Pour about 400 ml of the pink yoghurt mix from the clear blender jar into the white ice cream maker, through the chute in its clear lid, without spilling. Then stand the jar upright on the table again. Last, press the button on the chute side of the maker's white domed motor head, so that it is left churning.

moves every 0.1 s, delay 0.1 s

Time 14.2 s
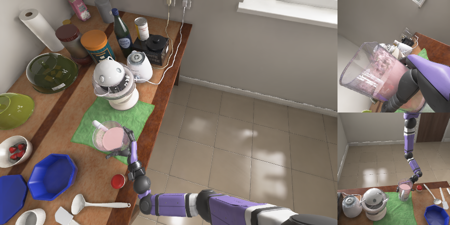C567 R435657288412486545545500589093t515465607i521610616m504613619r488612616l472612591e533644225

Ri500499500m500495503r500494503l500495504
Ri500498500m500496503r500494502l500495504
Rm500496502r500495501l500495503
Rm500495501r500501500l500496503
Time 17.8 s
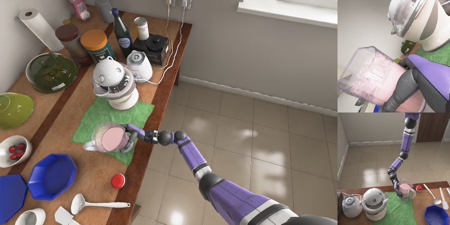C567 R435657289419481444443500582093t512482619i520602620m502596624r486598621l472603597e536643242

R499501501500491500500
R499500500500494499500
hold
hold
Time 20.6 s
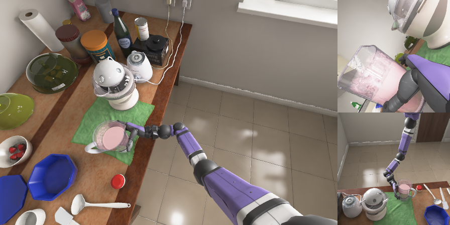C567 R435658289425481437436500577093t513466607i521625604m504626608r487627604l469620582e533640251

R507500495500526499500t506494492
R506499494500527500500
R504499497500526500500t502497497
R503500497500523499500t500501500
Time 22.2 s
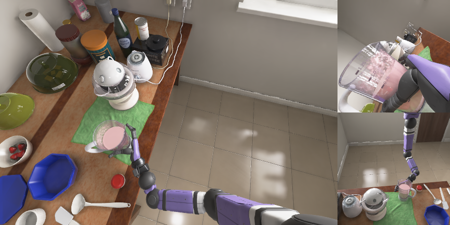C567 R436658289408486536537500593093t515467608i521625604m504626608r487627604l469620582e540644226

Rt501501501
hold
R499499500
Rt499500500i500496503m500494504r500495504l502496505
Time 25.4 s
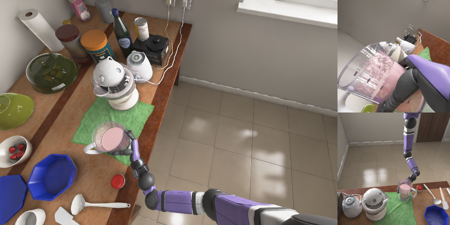C567 R436657289408485537538499593093t514484620i521603619m504597624r487601621l472602597e539644226

R498483499
R499476500
R498471501t506527503m502481499r500494502
R492469505499498502500
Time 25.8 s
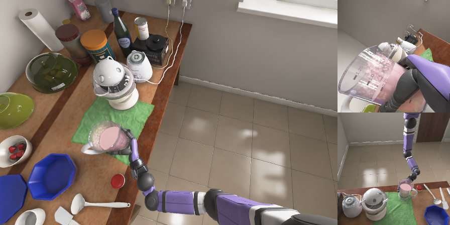C567 R436652288408486537538500593093t509484620i521602619m502598623r487602621l472602597e541644226

R484471509498496503500t508527503i499472504m502480499r499492502
R475477514497494505500
R468485518497492507500
R464491520497491507500
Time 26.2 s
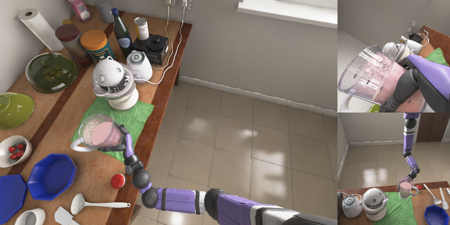C567 R430642291407484533533503594093t511484620i520602619m502598623r486601621l472602597e540644226

R464493521496491507500
R463493521496491507500
R463493521496490507500
R464493521495490507500t507527503i500470504m503479499
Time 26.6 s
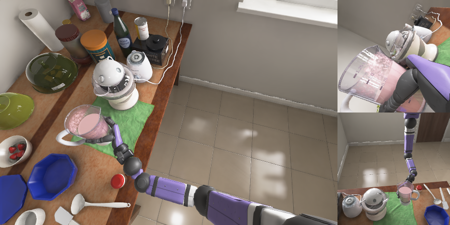C567 R416639299405476522520510598093t511484620i520603619m502598623r486601621l472602597e529643230

R468493520494491508500
R475493518493491508500
R484493516491491508500
R493493514490492508500
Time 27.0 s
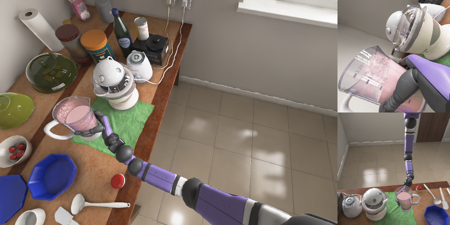C567 R403637307406467511504519598093t512484620i520602619m502597623r486600621l472602597e519641236

R499494512489492507500
R502493510489492507500
R505493510489493507500
R506493508489493507500
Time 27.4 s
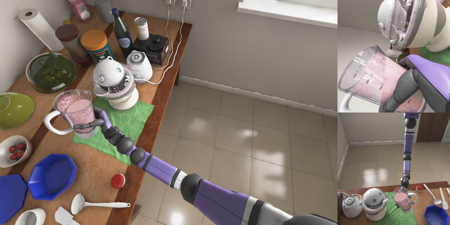C567 R402635311409458505490533594093t512484620i520603619m502597623r486600621l472602597e519640239

R506494507490494506500
R506495506491495505500
R504496504494497503500t504540502i500472504m502482498r501499500
R501496502496498502500
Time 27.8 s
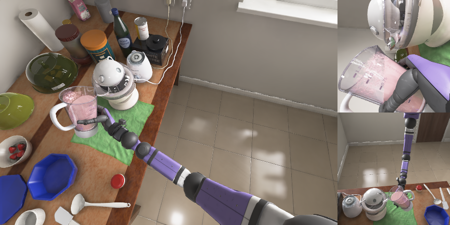C567 R406634314413451504479544587093t512484620i520603619m502597623r486600621l472602597e522641240

hold
hold
Rt507539501
hold
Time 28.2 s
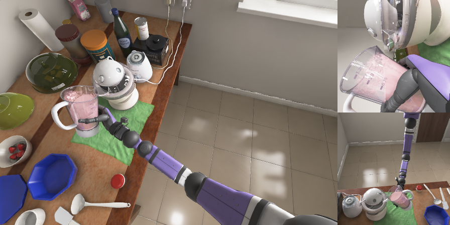C567 R406633314413450504477546586093t509487621i521605618m502600622r487604620l472602597e523641240

hold
hold
hold
hold
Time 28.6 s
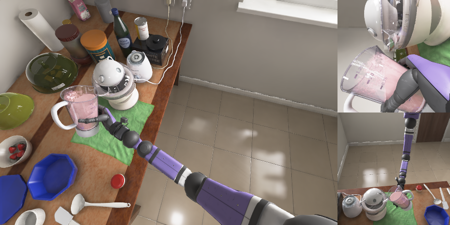C567 R406633314413450504477546586093t509487621i521606618m502601622r487605619l472603597e523641240

hold
R498496502
R497496502
hold
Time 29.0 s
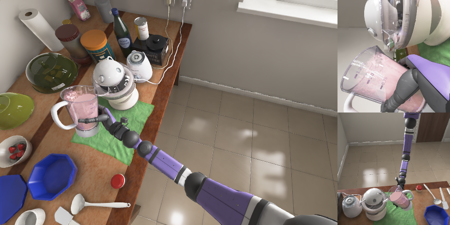C567 R406633314413450504477546586093t509487621i521606618m502601622r487605619l472603597e523641241

hold
hold
R499496498497501503500
R498494496495502506500
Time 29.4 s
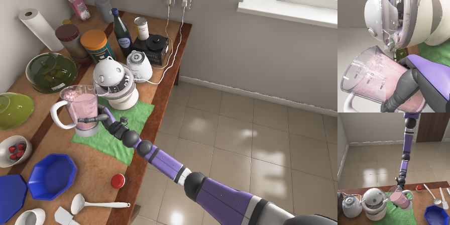C567 R406633315413450504477546586093t509487621i521606618m502601622r487605619l472603597e522641241

R498493495492502507500
R498492497489501506500
R499492498488500506500
R498492497487500506500
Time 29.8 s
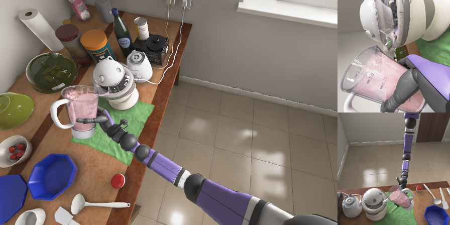C567 R406631313418444511475553581093t509488621i521606618m502601622r488605619l472603597e522641239

R498491498487500507500
R497489499488500506500
R498490501492500505500
R498492501495500503500
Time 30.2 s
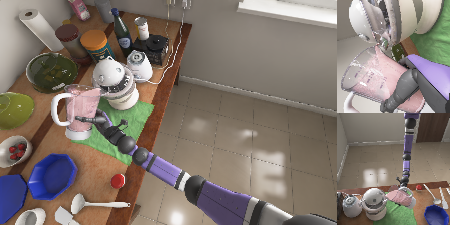C567 R407629312423440521470564571093t510488621i521606618m502601622r488605619l472603597e523641238

R498494501496500502500
R498495501
R498496501498500501500
hold
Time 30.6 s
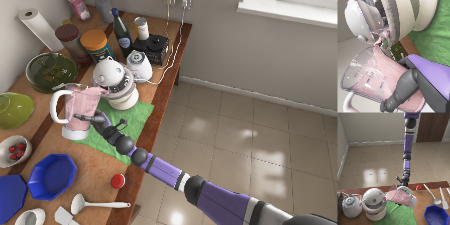C567 R406627312425439525468567567093t511488621i521607618m502601622r488605619l472603597e522641237

R498496501499500501500
hold
R498496501498500501500
hold
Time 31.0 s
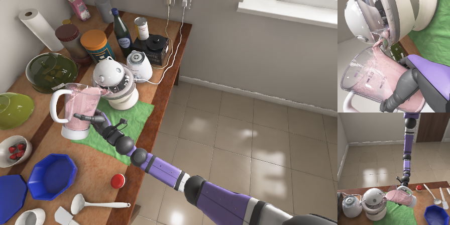C567 R406627313425439525468567567093t511488621i521607618m502601622r488605619l472603597e522641237

R498496500
R498496500499500501500
hold
R499496501498500501500
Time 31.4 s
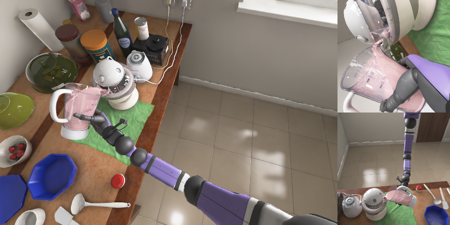C567 R406627313425439526467568566093t511488622i521607618m502601622r488605619l472603597e522641237

hold
R498496501
R498496501499500501500
hold
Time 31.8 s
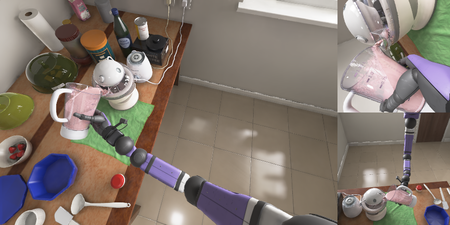C567 R407627313426439527467569565093t511488622i521607618m502601622r488605619l472603597e522641237

R498496501498500501500
hold
hold
hold
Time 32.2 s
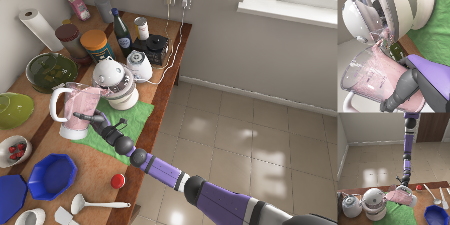C567 R406626313426439528466569564093t511488622i521607618m502601622r488605619l472603597e522641237

hold
hold
hold
hold
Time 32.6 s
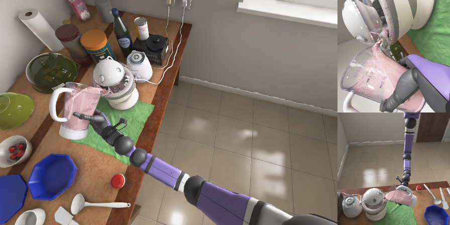C567 R406626313426439528466569564093t511488622i521607618m502601622r488605619l472603597e522641237

hold
hold
hold
hold
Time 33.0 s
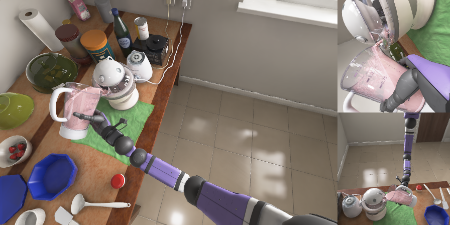C567 R406626313426439528466569564093t511488622i521607618m502601622r488605619l472603597e522641237

R499496500498500501500
R499495500
R499495501498500501500
R498496501498500501500
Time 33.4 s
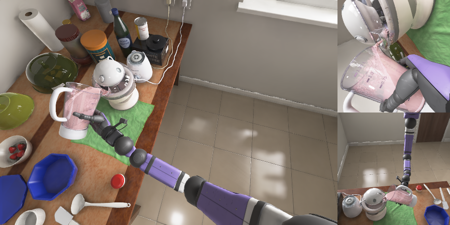C567 R407626313426439528466570563093t512488622i521607618m502601622r488605619l472603597e522641237

hold
hold
R499497501498500501500
hold
